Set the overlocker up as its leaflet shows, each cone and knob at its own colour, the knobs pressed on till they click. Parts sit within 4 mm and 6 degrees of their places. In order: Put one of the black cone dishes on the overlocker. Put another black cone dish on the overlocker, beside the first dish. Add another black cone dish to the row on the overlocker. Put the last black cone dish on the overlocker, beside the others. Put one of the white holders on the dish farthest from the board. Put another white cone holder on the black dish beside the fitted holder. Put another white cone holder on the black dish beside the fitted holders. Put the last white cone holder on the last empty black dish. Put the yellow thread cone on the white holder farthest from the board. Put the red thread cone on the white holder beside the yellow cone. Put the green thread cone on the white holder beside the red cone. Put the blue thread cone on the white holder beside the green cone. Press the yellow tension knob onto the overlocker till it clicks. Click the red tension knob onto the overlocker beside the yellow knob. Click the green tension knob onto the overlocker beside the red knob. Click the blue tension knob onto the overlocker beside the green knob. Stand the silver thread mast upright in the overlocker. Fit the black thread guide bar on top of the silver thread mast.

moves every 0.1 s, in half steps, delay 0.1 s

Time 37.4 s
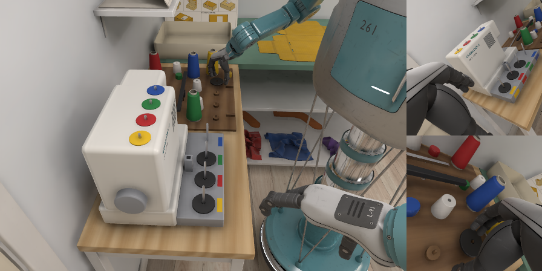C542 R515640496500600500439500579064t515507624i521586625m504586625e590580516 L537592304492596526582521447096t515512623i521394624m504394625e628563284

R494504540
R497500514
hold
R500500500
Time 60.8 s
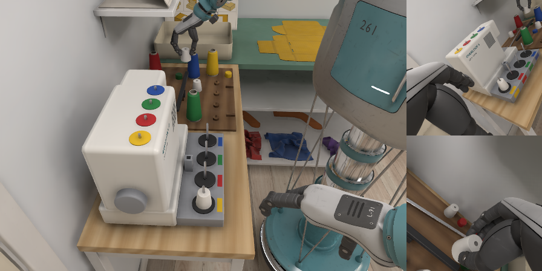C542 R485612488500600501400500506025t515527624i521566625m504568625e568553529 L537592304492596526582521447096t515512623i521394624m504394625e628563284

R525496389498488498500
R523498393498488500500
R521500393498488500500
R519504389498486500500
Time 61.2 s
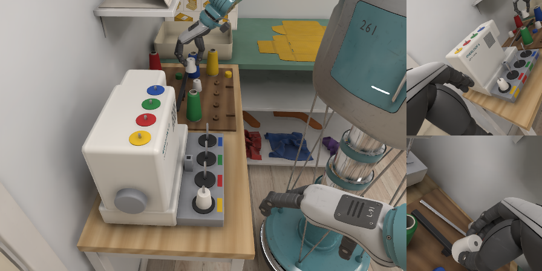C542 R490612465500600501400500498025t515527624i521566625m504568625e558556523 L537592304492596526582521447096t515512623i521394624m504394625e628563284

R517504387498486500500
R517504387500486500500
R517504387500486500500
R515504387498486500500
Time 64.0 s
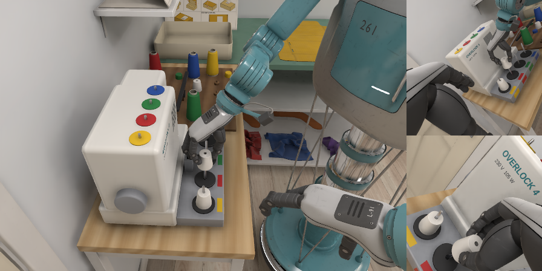C542 R501625369501600500404501471025t514527624i521566625m504568625e544588446 L537592304492596526582521447096t515512623i521394624m504394625e628563284

R500550502
R500548502e506506504
R500534500
R500520500
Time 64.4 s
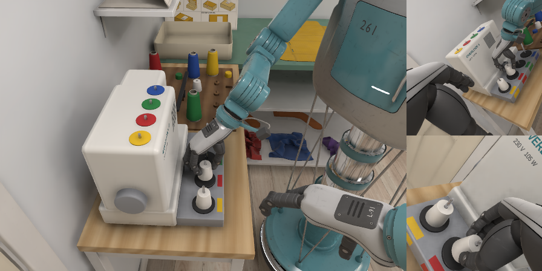C542 R501634369501600500404501471025t514527624i521566625m504568625e546589447 L537592304492596526582521447096t515512623i521394624m504394625e628563284

hold
hold
hold
Rt501514496i500491497m501495498
Rt500505499i500497499m500498499
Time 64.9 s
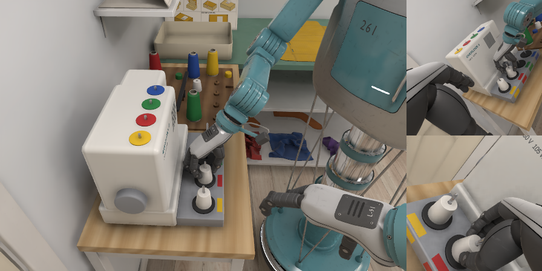C542 R501636369500600500404500471025t514527624i521566625m504568625e546590447 L537592304492596526582521447096t515512623i521394624m504394625e628563284

R500500500t500499500i500501500m500501500
R500498500t500499500m500501500
Rt500498500i500502500m500502500
R500492502t500498500i500502500m500502500
R500468506t501494500i500506500m500506500
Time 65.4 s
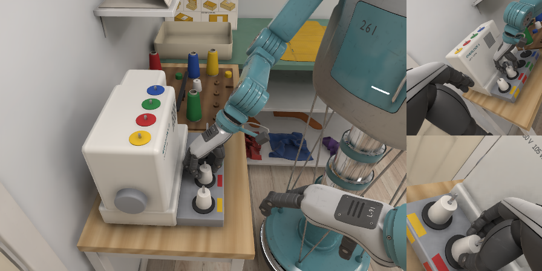C542 R501636369501600500404501471030t514525624i522569625m504570625e546590447 L537592304492596526582521447096t515512623i521394624m504394625e628563284

R499442516t501493500i500507500m500506500
R497436546500510502500
R497446580498522502500
R496464602498528502500
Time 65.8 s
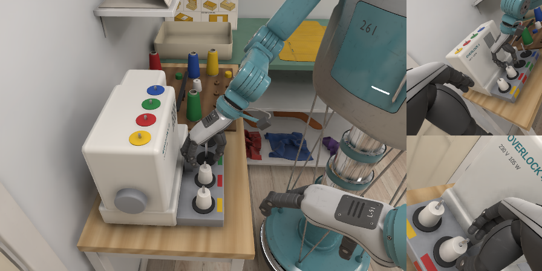C542 R501625376500600500403499475043t515518624i522576625m504576625e545590454 L537592304492596526582521447096t515512623i521394624m504394625e628563284

R493480610498532502500e507506579
R489490610496536500500
R487494609496536500500
R486494605498536502500
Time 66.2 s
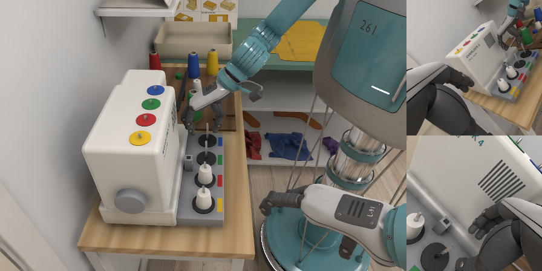C542 R499620396498600497400498495044t515518624i522576625m504576625e546591467 L537592304492596526582521447096t515512623i521394624m504394625e628563284

R484492601498538502500
R482490597496538502500e515494555
R482492595496538502500e513490553
R482492593498536502500
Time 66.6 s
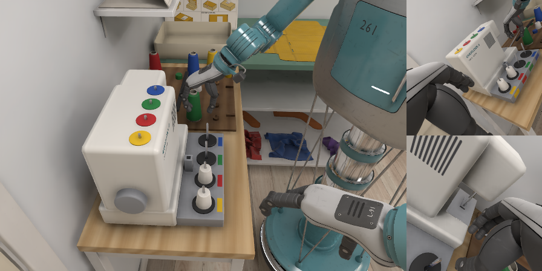C542 R496618420495600494403497526044t515518624i522576625m504576625e551590483 L537592304492596526582521447096t515512623i521394624m504394625e628563284

R482494593498536502500
R482496595498536502500
R484500595496536502500
R488504597496538502500
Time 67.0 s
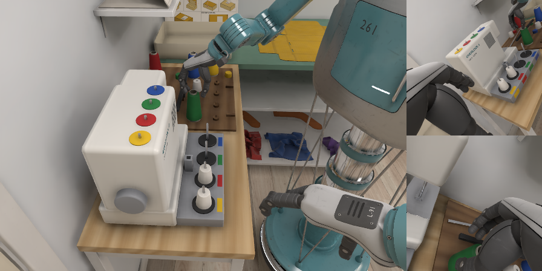C542 R492617439493599493414497550044t515518624i522576625m504576625e555588492 L537592304492596526582521447096t515512623i521394624m504394625e628563284

R492512600498538502500e525488546
R496520598498536502500
R500528598496536504500
R506536601496536504500
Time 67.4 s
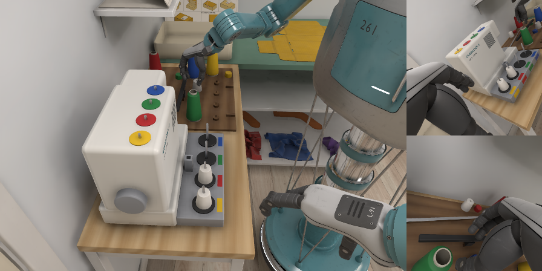C542 R490619458490599492428498569044t515518624i522576625m504576625e560587499 L537592304492596526582521447096t515512623i521394624m504394625e628563284

R510544601498534502500
R512550599498532502500e542492531
R512552595498530502500e538492526
R507546583500518502500e533490524
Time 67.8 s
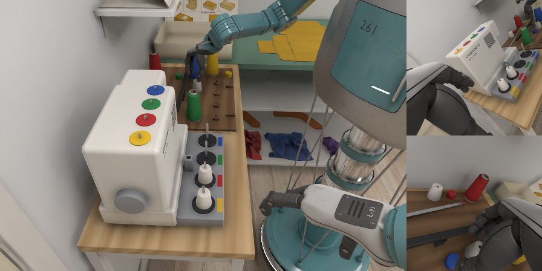C542 R492628479486599492447499585044t515518624i522576625m504576625e570585507 L537592304492596526582521447096t515512623i521394624m504394625e628563284

R502536564500506500500
R500520536
R501508512
hold
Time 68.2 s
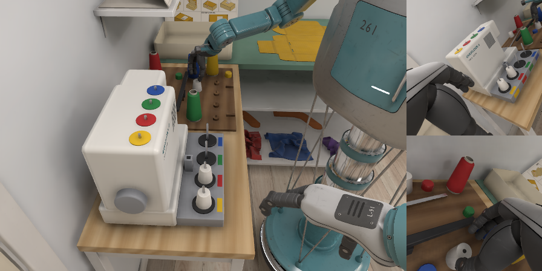C542 R493636493485599492454500589044t515518624i522576625m504576625e575583511 L537592304492596526582521447096t515512623i521394624m504394625e628563284

hold
R500500500
R500510500t501505500i500495500m500495500
R502532498
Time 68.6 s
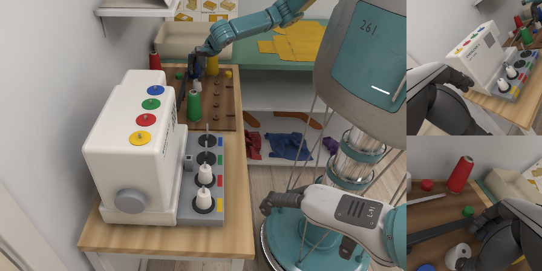C542 R493636493485599493454500589043t515518624i522576625m504576625e575583511 L537592304492596526582521447096t515512623i521394624m504394625e628563284

R502544498t500505500i500495500
R502538500t500504500i500495500m500495500
R500524500t500504500i500495500
Ri500495500m500495500
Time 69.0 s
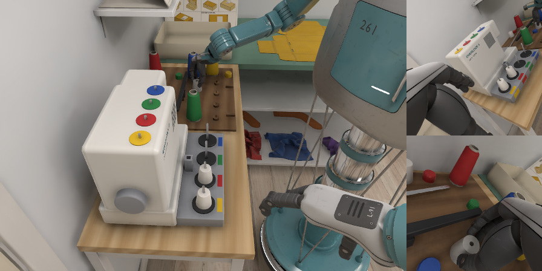C542 R493644492485599493454500589029t515524624i522568625m504569625e576586508 L537592304492596526582521447096t515512623i521394624m504394625e628563284

R500504500t500504500i500498500m500495500
R500502500t500501500m500501500
Rt500508498i499495498m500499499
Rt501515496i499491497m500497498
R500484496t502519494i499488496m500494498
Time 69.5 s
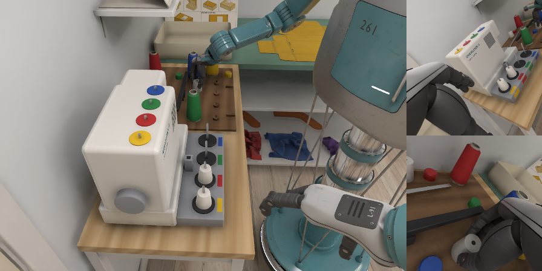C542 R493645492485599493454500589027t515525624i521567625m504568625e576586508 L537592304492596526582521447096t515512623i521394624m504394625e628563284

R501456488500498500500e493488512
R500432468500492500500i499487497m501494498e487484515
R504424442500480500500e483486511
R505424420500470500500e478488505
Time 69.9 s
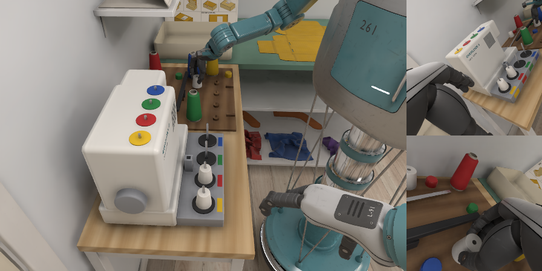C542 R493635488485599492451499587025t515527624i521566625m504567625e574584510 L537592304492596526582521447096t515512623i521394624m504394625e628563284

R505430410500466500500e472492498
R506438406500464500500e467496490
R508446404500462498500e465502484
R508454406500462498500e463502480
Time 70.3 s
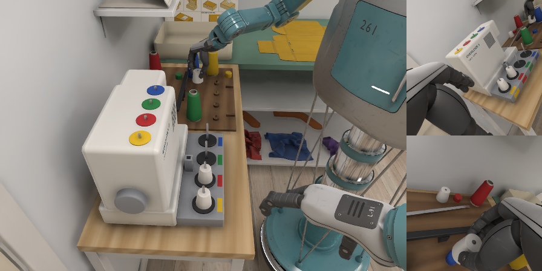C542 R495620469487599489430499572025t515527624i521566625m504567625e567583508 L537592304492596526582521447096t515512623i521394624m504394625e628563284

R510460406498462500500e463504476
R510466406498462500500
R510472406498462500500
R510480406498462500500
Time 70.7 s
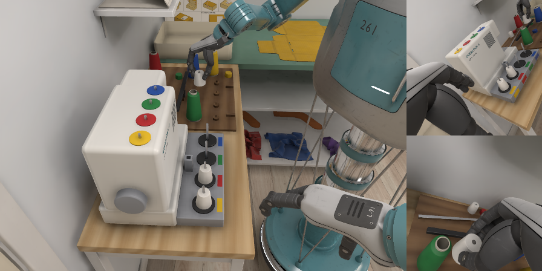C542 R497613451491599487415499553025t515527624i521566625m504567625e562584504 L537592304492596526582521447096t515512623i521394624m504394625e628563284

R510488404500462500500
R510494400500462498500
R508500396498462498500
R508508394498462500500e471510444
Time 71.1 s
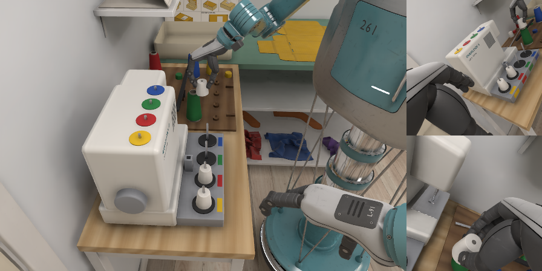C542 R499610428496599485403500524025t515527624i521566625m504567625e553588491 L537592304492596526582521447096t515512623i521394624m504394625e628563284

R509514392498462500500
R509518390498464500500
R507522388498468500500
R506522396498476500500
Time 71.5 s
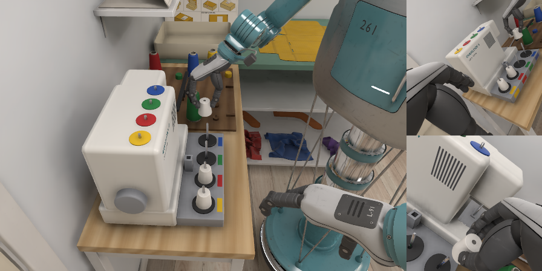C542 R501613408500599484400500500025t515527624i521566625m504567625e549589481 L537592304492596526582521447096t515512623i521394624m504394625e628563284

R503522414498486500500
R502516442
R502508474
R500502494
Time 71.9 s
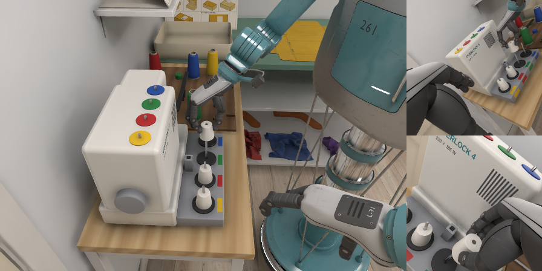C542 R502617390502599484401500488025t515527624i521566625m504567625e547591467 L537592304492596526582521447096t515512623i521394624m504394625e628563284

Rt501517496i500487496
hold
hold
R498504500
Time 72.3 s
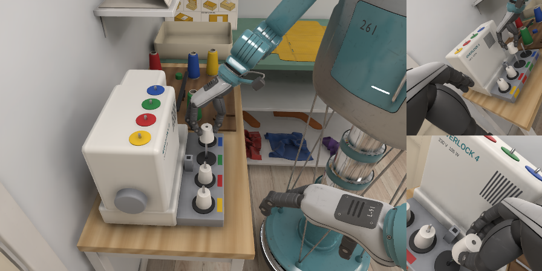C542 R502617389502599483401500489025t515527624i522566625m504567625e547591467 L537592304492596526582521447096t515512623i521394624m504394625e628563284

R498510500
R498514500
R500516500
R500524500e502500506
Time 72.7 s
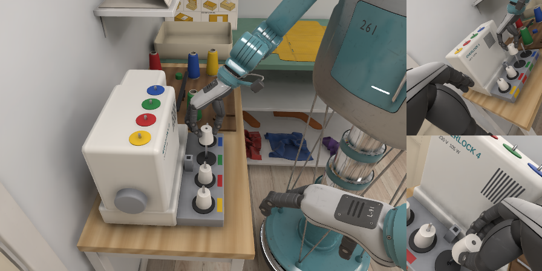C542 R501619389502599483401500489025t514527624i522565625m504567625e548592467 L537592304492596526582521447096t515512623i521394624m504394625e628563284

R500532500
R500540502
R502548502
R502550500
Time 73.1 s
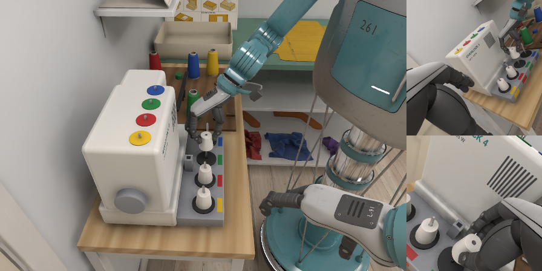C542 R501625389502599483401500489025t514527624i522565625m504567625e549592468 L537592304492596526582521447096t515512623i521394624m504394625e628563284

R500548500t503518495i499488496m500494498
R500536500
R500520500
R500508500
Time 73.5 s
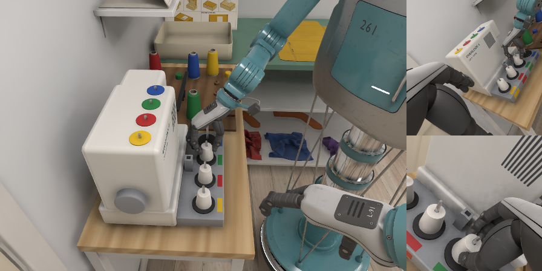C542 R502635389502599483401500489025t515527624i522565625m504567625e552594468 L537592304492596526582521447096t515512623i521394624m504394625e628563284

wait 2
Rt501509498i499494498m500497499
R500500500t500501500i500500501m500500501
Rt500499500i500501500m500501500
R500498500t500499500i500501500m500502500
R500498500t500498499i500502499m500502499
R500492502t500498500i500503500m500503500
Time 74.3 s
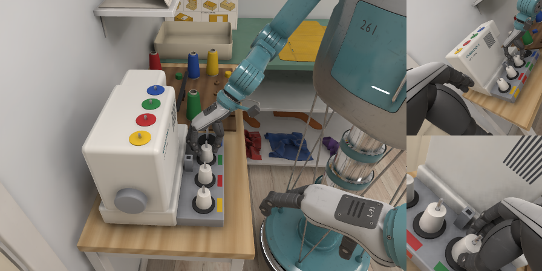C542 R502636389502599483401500489029t515524624i522568625m504569625e552594468 L537592304492596526582521447096t515512623i521394624m504394625e628563284

R497472514t500493500i500508500m500507500
R494450530
R487440555502510500500e485484541
R481442579502520500500t501498500i499502500e489482553
